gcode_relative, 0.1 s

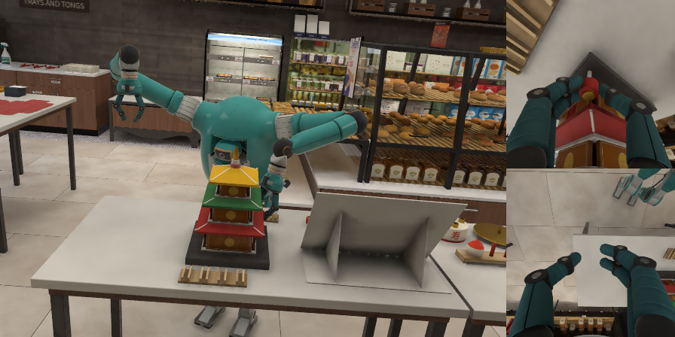R 403 -313 314, 0 0 -100, -41 91 0, 27, tips 0 -23 145, 12 22 147, -12 21 147. L 484 279 77, 21 -15 -97, 55 84 -1, 18, tips 0 17 145, 12 -18 146, -12 -17 146. Base. Camera 1729 647 678, -90 -30 -32, -34 94 8

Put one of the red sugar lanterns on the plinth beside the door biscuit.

T1 G91 G1 X0.0 Y0.0 Z0.0 A0.0 B0.0 C0.0 S27.1
T2 G91 G1 X0.5 Y-0.6 Z-2.0 A0.0 B0.0 C0.0 S3.4
